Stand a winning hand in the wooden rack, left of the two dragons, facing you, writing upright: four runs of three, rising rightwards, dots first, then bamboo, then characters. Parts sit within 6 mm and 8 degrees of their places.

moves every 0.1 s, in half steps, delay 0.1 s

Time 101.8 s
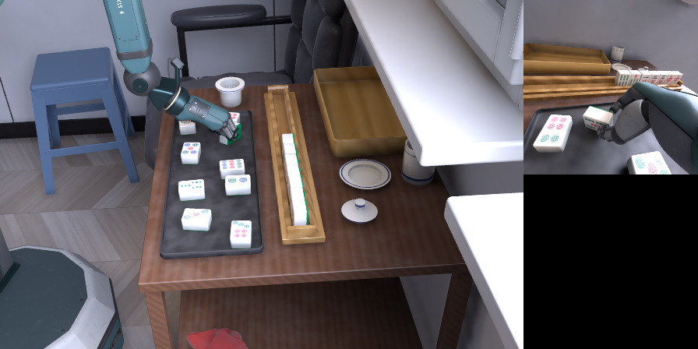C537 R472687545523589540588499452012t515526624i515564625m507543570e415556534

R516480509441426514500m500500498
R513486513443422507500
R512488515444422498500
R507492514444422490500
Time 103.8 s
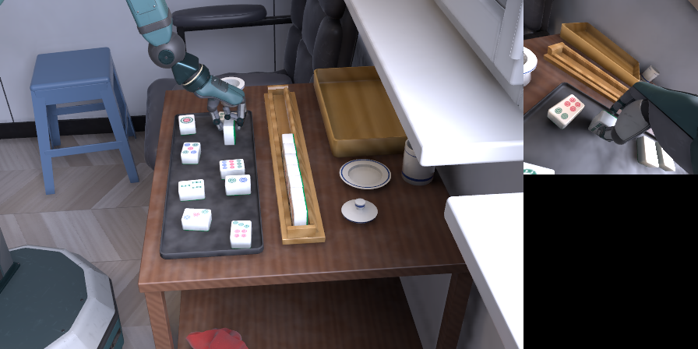C537 R474684549502599516599500487012t515526624i515563625m507544567e413551538

R547446484492492501500
R574470476482482502500
R591490471478476503500
R599496468477474502500
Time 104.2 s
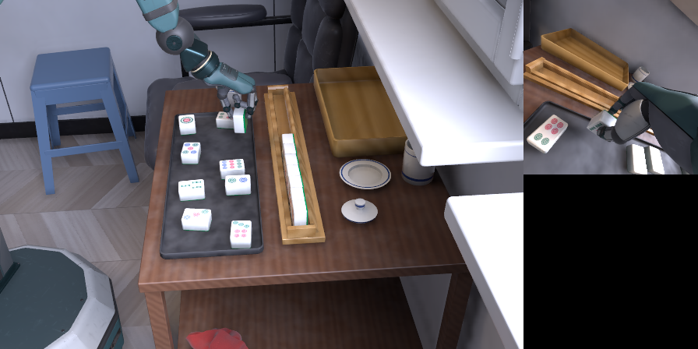C537 R483675546502599515599500486012t515526624i515563625m507543567e412546536

R599498468477474500500
R593498470478476499500
R559498480487484498500
R522498490
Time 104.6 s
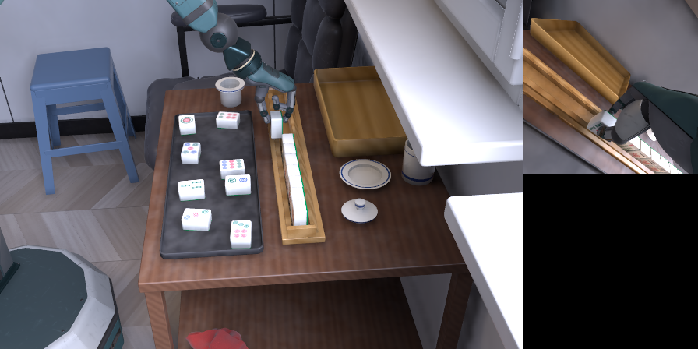C537 R503675539500600499600500504012t515526624i515563625m507543567e415558533

hold
hold
Rt502506499m500501499
hold
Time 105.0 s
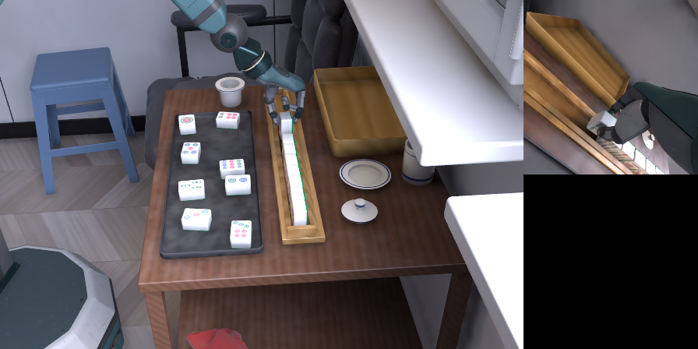C537 R506675538501600496600500507012t515526624i515563625m507544567e415560533

R500500500500500500500
hold
hold
hold
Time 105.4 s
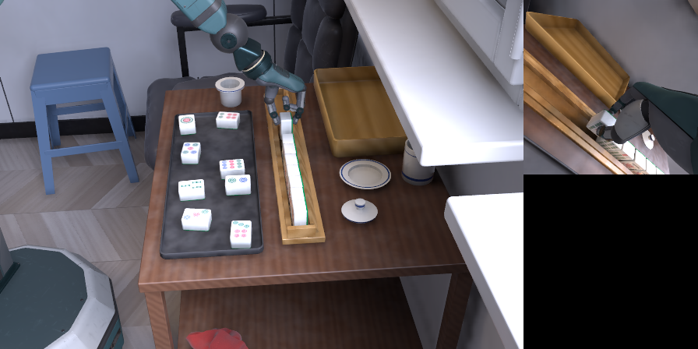C537 R506675538501600496600500507012t516527624i515563625m507545566e415560533

R498512494500502500500
R501524489502504499500
R501528489
R501522491500502500500t499506499
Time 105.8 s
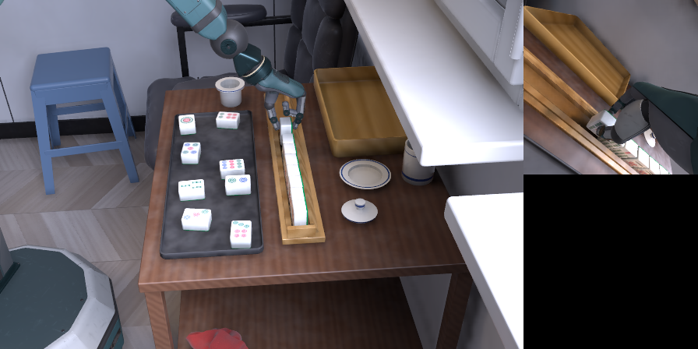C537 R506678537501600497600500505012t517527624i515563625m507545566e416562532

R500518494
R500514494500502500500
hold
R501502497
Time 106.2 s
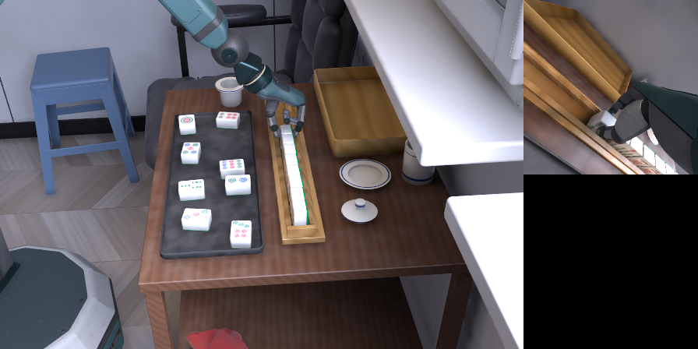C537 R506682536500600497600500504012t516527625i515563625m507545566e416566531

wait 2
Rt500504499i501496499
R500500500t500501500i500499500
Rt500499500i500501500
Rt500497500i500503500
Rt500495500i500505500
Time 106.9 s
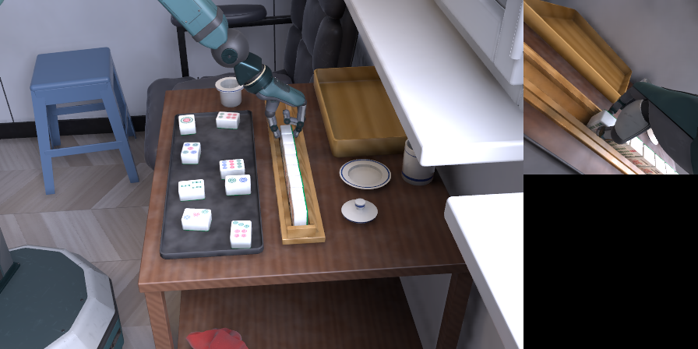C537 R506682535500600497600500504014t516525625i515565625m507545566e416566531

R499494498t500488500i500515500m500500502
R496472489t500491500i500512500m499501504
R492452475498500501500m499500506
R479458446494500500500t500499500m500499505
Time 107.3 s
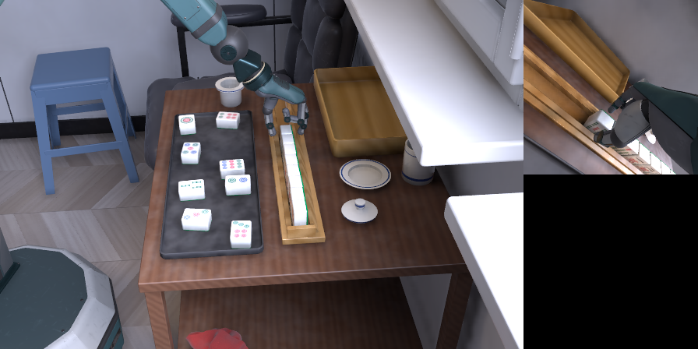C537 R506678534500600497600500504031t516515625i515578625m506545569e416564531

R467478416492502501500m500499504
R460494397489502499500
R460498389487502500500
R459502387487502500500
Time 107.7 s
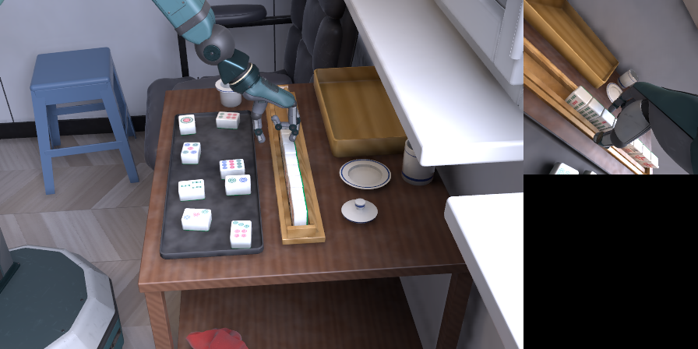C537 R500674516501600490600499503031t516515625i515578625m506544574e414554524

R458506390488504502500
R458510392488504502500
R461516393487504500500
R463526399487502500500
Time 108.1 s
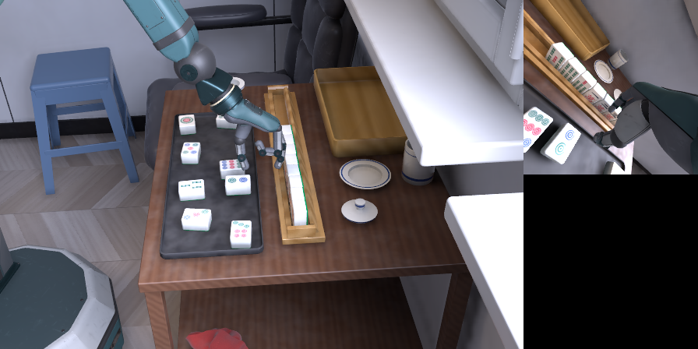C537 R491675494500598482600500501031t516515625i515578625m506544574e412552513

R464532402487502500500
R464534402487504500500
R465532411489504499500
R478520442
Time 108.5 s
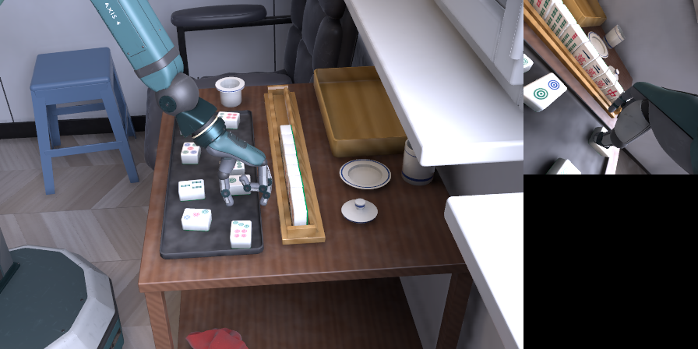C537 R484682474500596473600500498031t516515625i515578625m506544574e410556503

R490508476496500501500
hold
hold
hold
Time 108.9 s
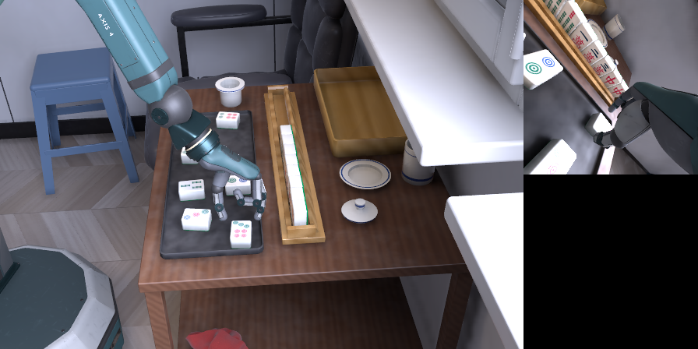C537 R482683469499596471600500498031t516515625i515578625m506544574e409558499

hold
hold
R502522499
R503540497
R501534497
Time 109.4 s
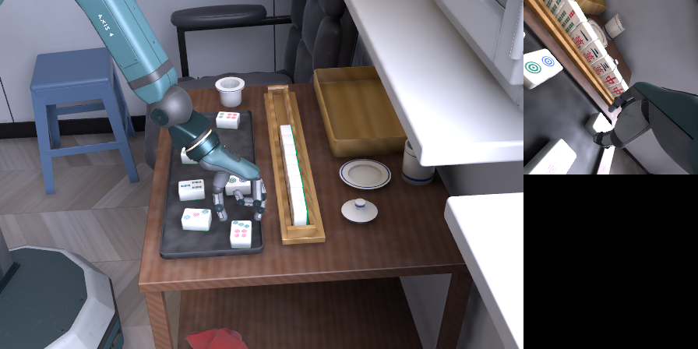C537 R482685468499596471600500498031t516515625i515578625m506544574e409560499

R502512499
hold
hold
Rt500506500i500495500
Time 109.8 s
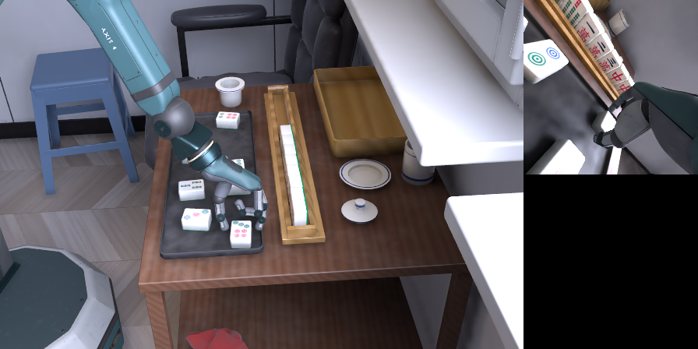C537 R483689468499596471600500498031t516515625i515578625m506544574e409564498

hold
Ri500495500
Rt500505500i500495500
Rt499505500i499495500
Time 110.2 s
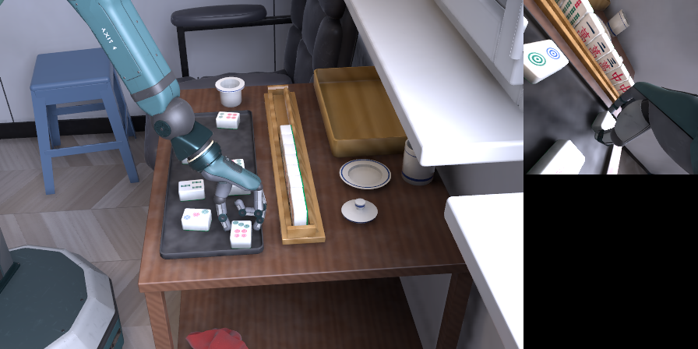C537 R483689468499596471600500498024t516520625i515574625m506544574e409564498

Rt499505500i499495500
Rt499503499i500497499
Rt500505499i501494499m500500497
R498498505
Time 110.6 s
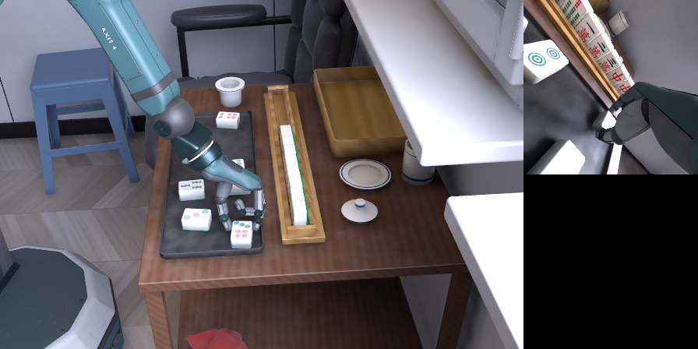C537 R483689468499596471600500498020t515522625i515572626m506544574e409564498

R496492512t501507499i501493499m500500497
R490494520496492499500m500500497
R486502528485478499500
R483512529465462495500m500500497
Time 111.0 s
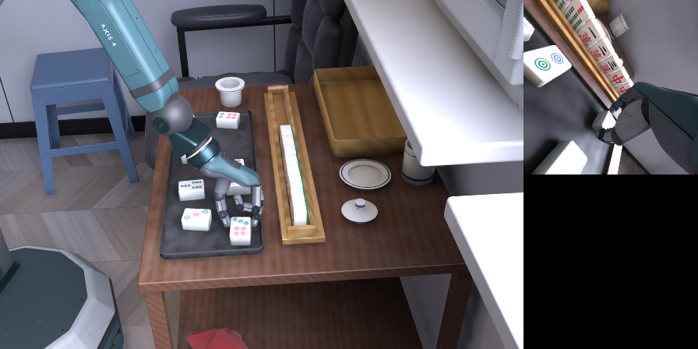C537 R482688470500595470600500500020t515522625i515571626m506544570e410562499

R482514521444446490500
R489500510
R501478497514512504500
R514466487554552509500
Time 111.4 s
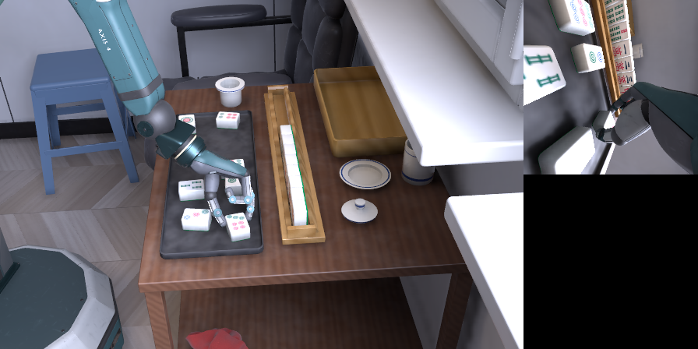C537 R479689474517583447596499529020t515522625i515571626m506544567e411563502

R516468484567570504500
R512476485564576497500
R507482485560578490500
R502488482555578481500
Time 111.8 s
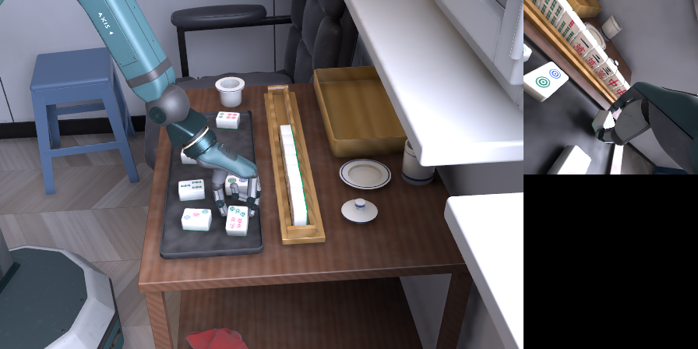C537 R481684473499599483599499484020t516522625i515571626m506544567e409557500

R498492482550580474500
R492496484547578465500
R488500483544574457500
R483508487541568448500
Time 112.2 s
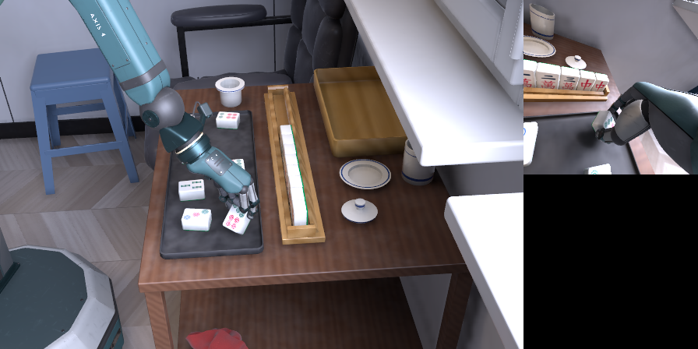C537 R482682471517597518575499433020t516522625i515571626m506544567e408557496

R480516490540562438500
R476518491530546445500
R476516491515524469500
R483512493
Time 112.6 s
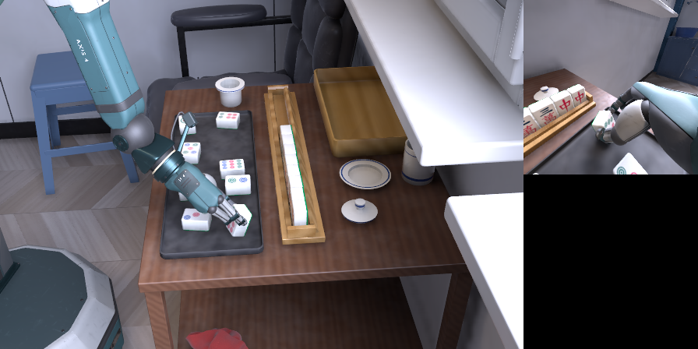C537 R480683469561575526539500408020t516522625i515571625m506544567e407563494

R492508496
R497504499500500500500
hold
hold
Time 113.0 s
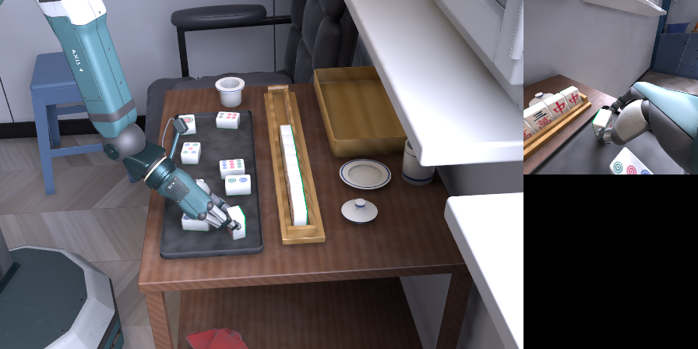C537 R478685468565572525536500407020t516522625i515571625m506544567e407565493

Rt500504499i500497499
R500500500t499500500i500499500
R500498500t500498500i500502500
Rt500496500i500504500
Rt500493500i500507500m500500502
R500496500501500502500t500495500i500505500m500500504
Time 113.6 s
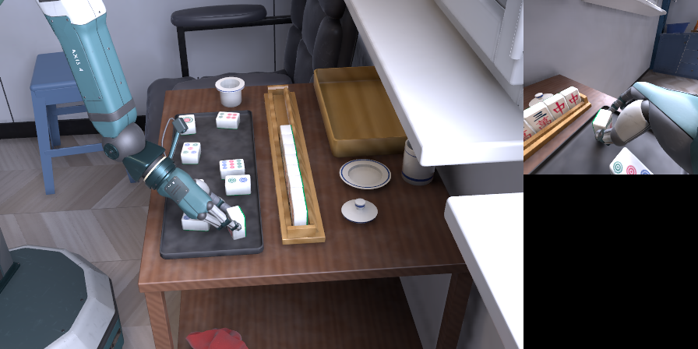C537 R478685468565572525536500407024t515519625i515574625m506544567e407565493

R502476499497496510500t500498500i500502500m500500505
R504456501491488518500m500500504
R509456501483472536500m500500503
R513472502473456550500
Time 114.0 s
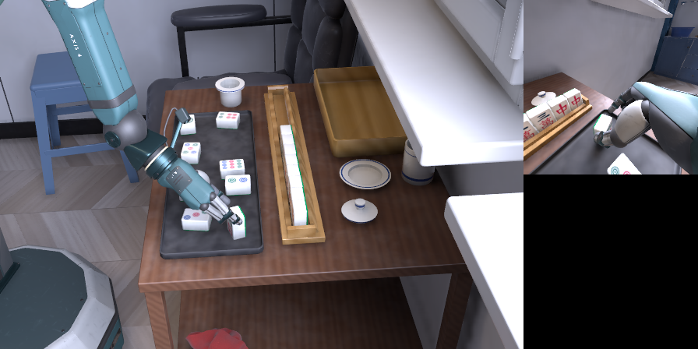C537 R478679468556579525541499409029t515516625i515578625m506544573e406559493

R516484505464442555500
R515492507458432550500
R513494508454424544500
R511498509451422536500
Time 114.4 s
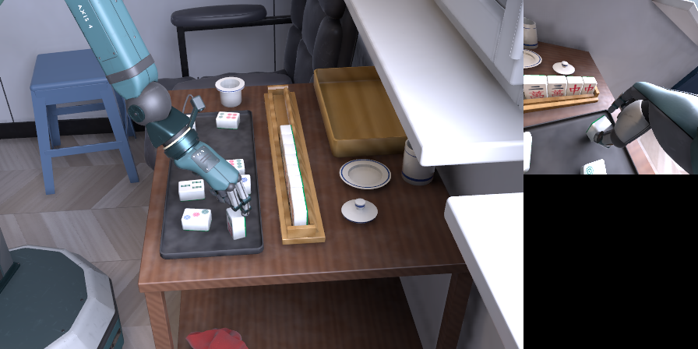C537 R479677469515598515576499435029t515516625i515578625m506544574e406551495

R510498511448420526500
R506500513445420519500
R503502514440422510500
R498504513436426503500
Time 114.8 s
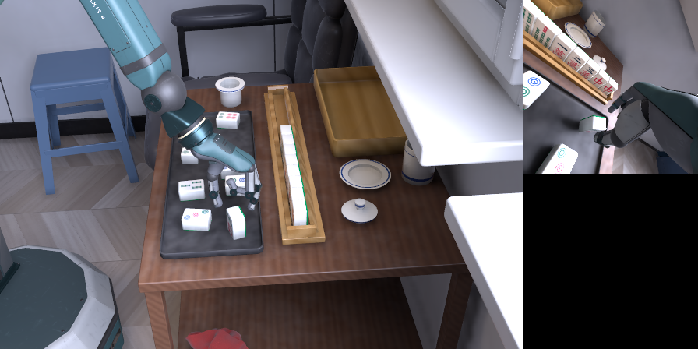C537 R480677469498598479599499487029t515516625i515578625m506544574e407551498

R496506514430430494500
R496508512430440488500
R494506508454464488500
hold
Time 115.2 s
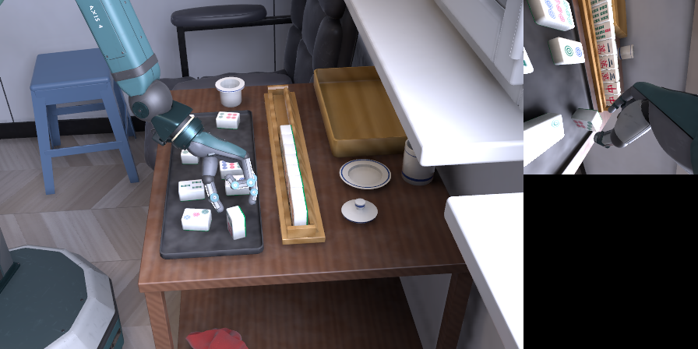C537 R480677470521577440594500534029t515516625i515578625m506544574e409553501

R500500500497498499500
hold
R500502500t500505500i500495500
R500514500t500505499i500496499
R499526498i500496500
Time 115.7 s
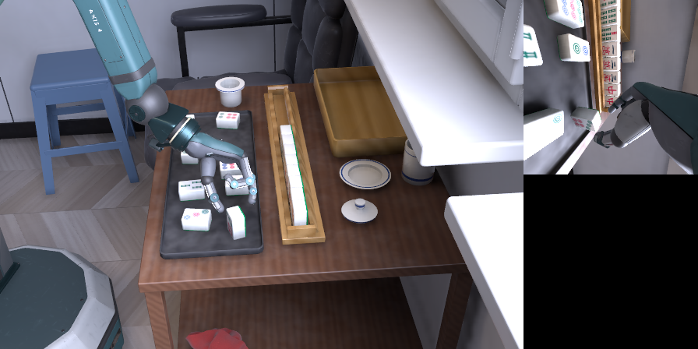C537 R480677470524575438593500536028t515517625i515576625m506544574e409554502

R499532498t500504499i500497500
R497532499t500499500i500501500
R499520498t500503500i500497500m500500499
Rt500499500i499500500m500500501
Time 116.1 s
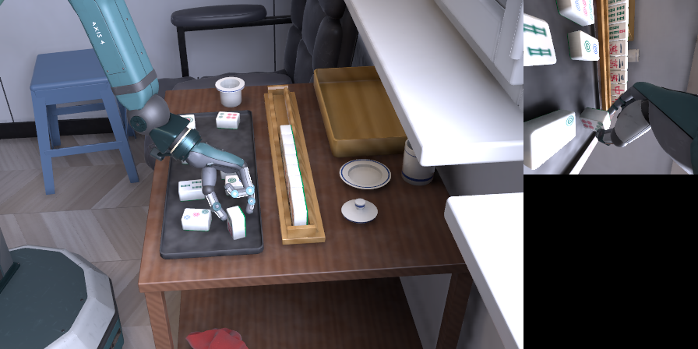C537 R480683470524575438593500536021t516522624i515573625m506544574e410560501

Ri500500501
Ri500501500m500500501
Rt499504501i500494500
hold
Rt500504500i500494500
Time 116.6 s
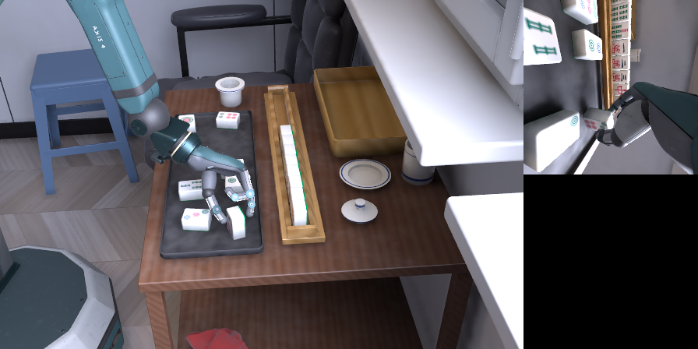C537 R480684470524575438593500536021t515522624i515572626m506544574e410561501

Rt500506500i500494500
Rt500506500i500494500
Rt500502500i500494500
Rt501503499i501496499m500500499
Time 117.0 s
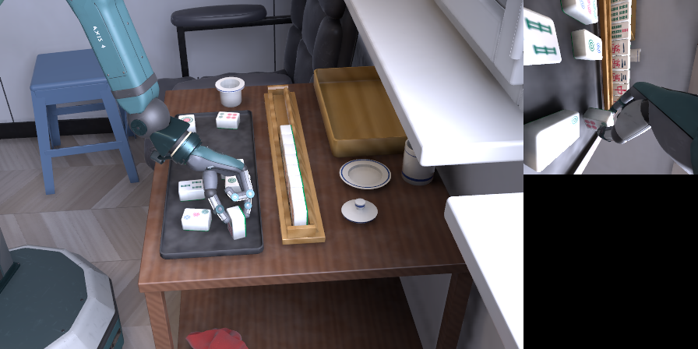C537 R480684470524575438593500536012t515527625i515565626m506544574e410561501

Rt501505498i501494498m500500497
R500500500504504501500t501506498
R504498501532524508500t500509498i501493498m500500497
R509494501560548513500t500508499m500500497
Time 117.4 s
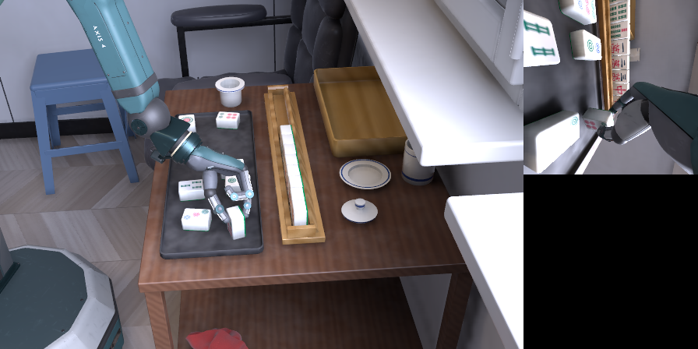C537 R480684470522577440594499533012t515527624i515564626m506544572e410561501

R509494501572564511500
R508496504569572504500m500500497
R506498504566578494500
R502500506561580485500
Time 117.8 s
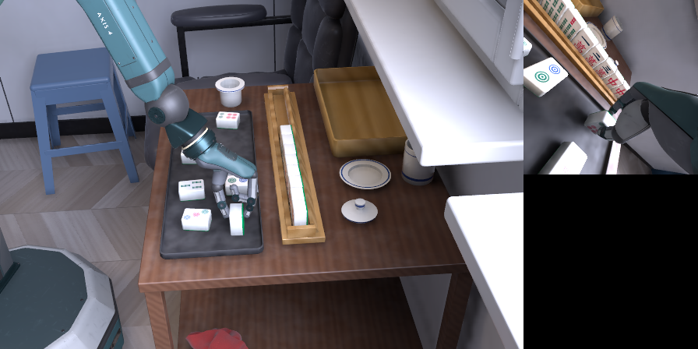C537 R481684472498598481599499487011t514527625i515564626m506544568e409558500

R498502507557582476500t502508498m500500498
R496498508550574472500
R498472513531546481500
R504444524510512492500
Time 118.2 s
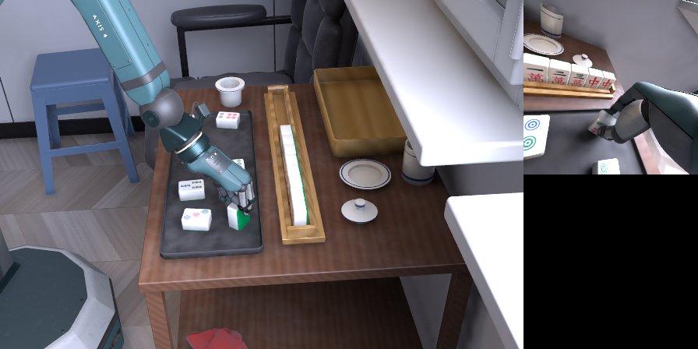C537 R481684475513598517578500437011t515527625i515564626m507544566e409557498

R513446555498486501500
R519470586493474505500
R525490608492466507500
R525496616490464508500
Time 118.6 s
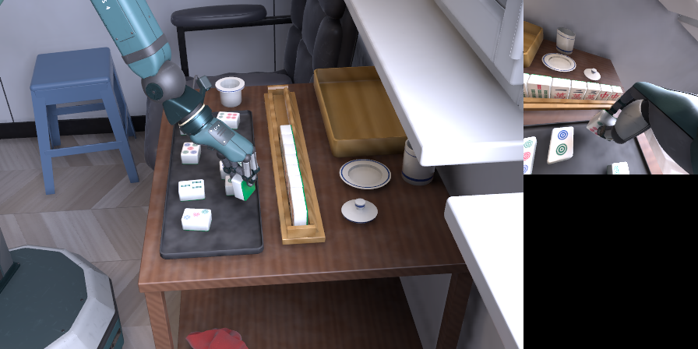C537 R484675488512598517584500445011t515527625i515564626m507544566e409549504

R525498622489462506500
R526498624491462503500
R526500624491462503500
R526498624491464503500
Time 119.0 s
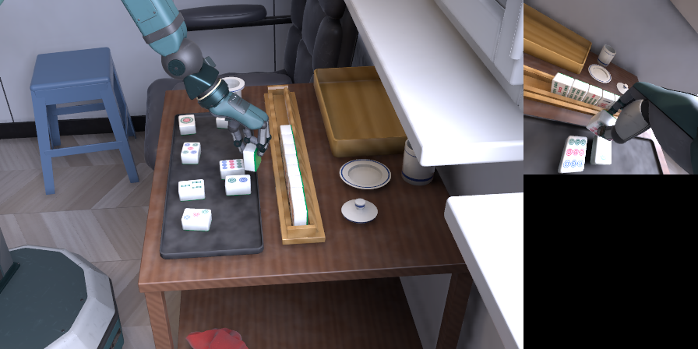C537 R488675512504599511595500470011t515527625i515564626m507544566e412548517

R524498625490464501500
R524500625490464501500
R530500617490466501500
R537500601492470501500
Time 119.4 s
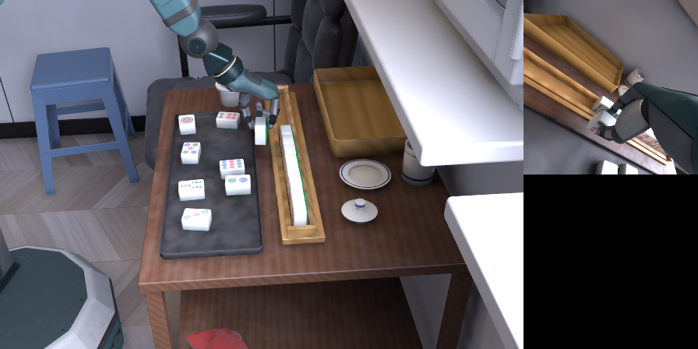C537 R493675537500600504600500496011t515527625i515564626m507544566e413550530

R558498563496482499500
R570498525497492499500
R552498503
hold
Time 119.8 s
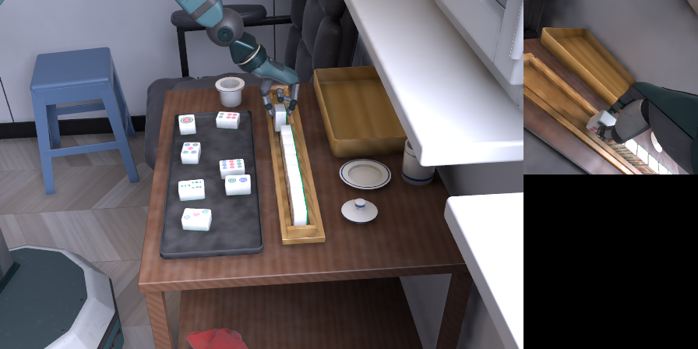C537 R505675547499600500600501507011t515527625i515564626m507544566e415558537

hold
R500498500
hold
hold
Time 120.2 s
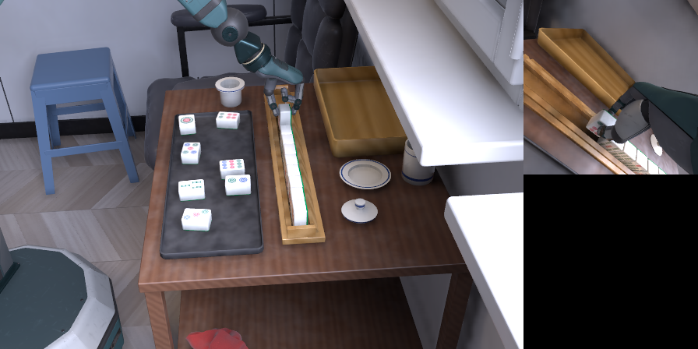C537 R506675547500600500600500507011t515527625i515564626m507544566e415560537

hold
hold
R499516490502504499500
R498532482504508501500
R499536484504508501500
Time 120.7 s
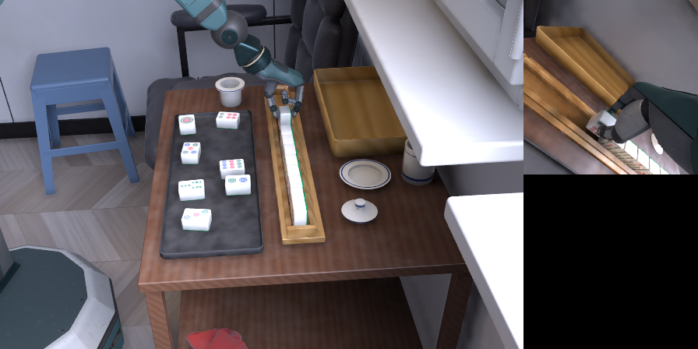C537 R506677546500600501600500505011t515527625i515564626m507544566e415561537

R499528490
R501514496
hold
hold
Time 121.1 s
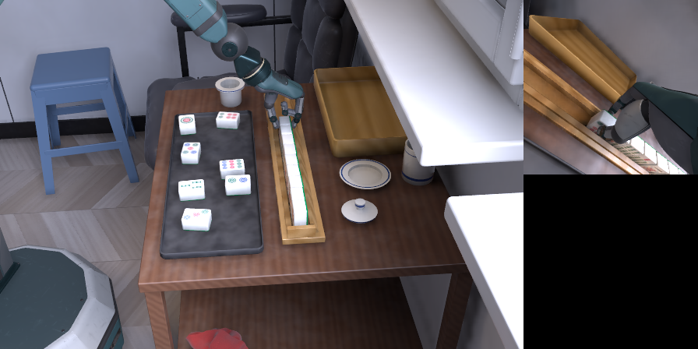C537 R506681545500600502600500503011t515527625i515564626m507544566e416566535

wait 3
Rt500504499i500497499
Rt499500500i500499500
Rt500498500i500502500
Rt500496500i500504500
Rt500490500i500512500m500500502
R500500500t500482500i500521500
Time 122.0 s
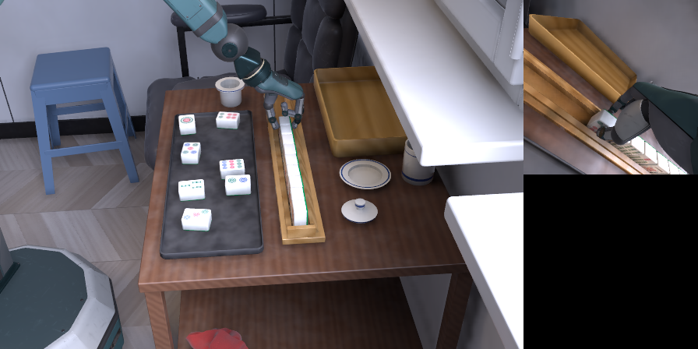C537 R506682544500600502600500503016t515524625i515567626m507544566e416566535

Rt500486500i500517500m500500506
Ri500509500m500500506
hold
hold
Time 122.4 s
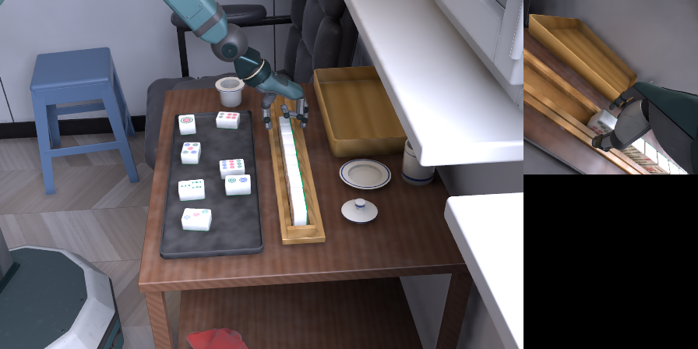C537 R506682544500600502600500503040t515509625i515585626m507544573e416566535

Rm500500501
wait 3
R496486501
R487464506502502499500
R470456517506506500500
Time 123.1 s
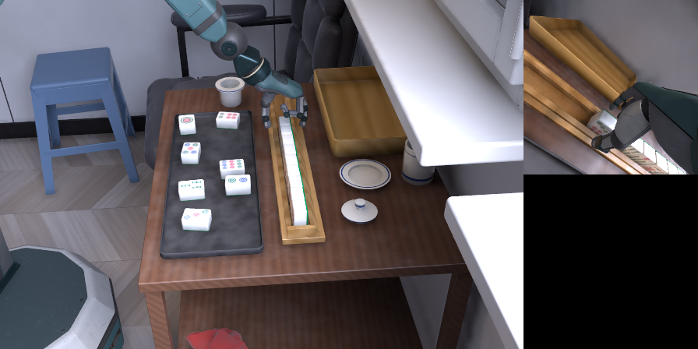C537 R505680545500600502600500502041t515508625i515586626m507544574e416565535

R447468531511510501500
R428490542515512501500
R419504547517514500500
R417514548519514500500
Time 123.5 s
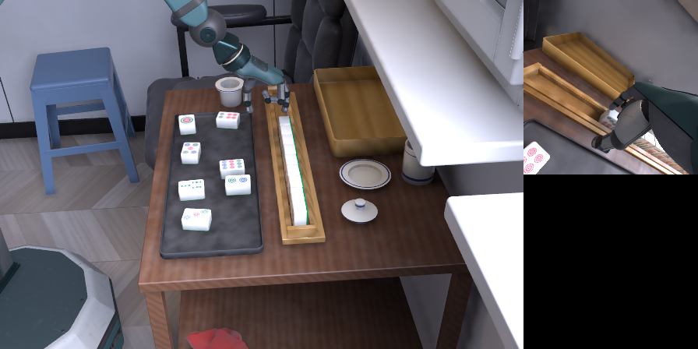C537 R493675552501599511600500495041t515508625i515586626m507544574e414552538

R419524547516512499500
R423536546516510499500
R428544544516510499500
R444538534513508500500
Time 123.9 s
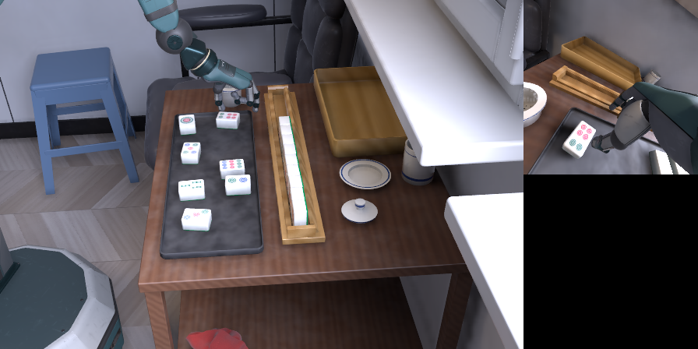C537 R477680561504597523599499487041t515508625i515585626m507544574e412548543

R470520517
R491504505503502501500
R501500502
R501500502500500500500
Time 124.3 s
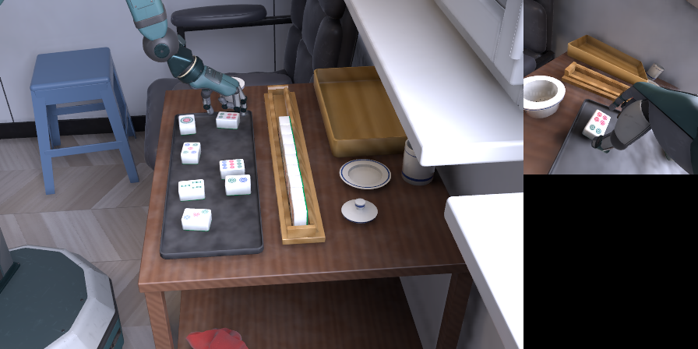C537 R472684564504596527599500483041t515508625i515585626m507544574e412551546

R501508502
R500522500
R500532500
R500536500
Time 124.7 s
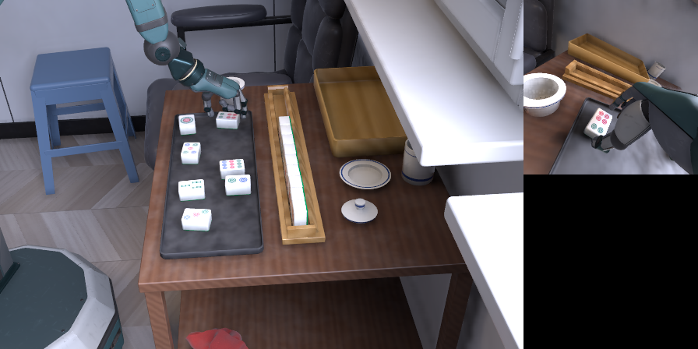C537 R472687565504596527599500484041t515508625i515585626m507544574e413553546

R500528500
R499514498
hold
hold
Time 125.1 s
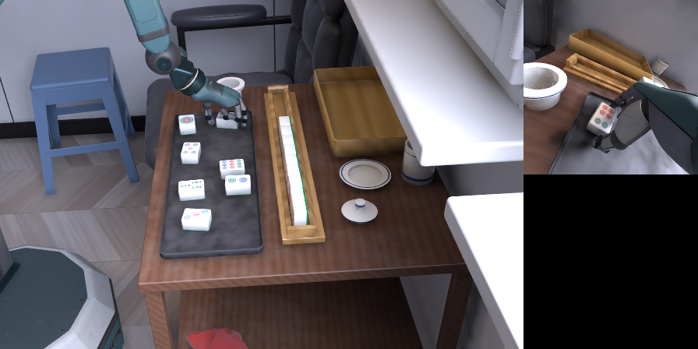C537 R472691565504596527599500484041t515508625i515585626m507544574e414558546

hold
Rt500503500i500497500
hold
Rt500503500
Rt500503500i500497500
Rt500503500i500497500
Rt500503500i500496500
Rt500503500i500495500
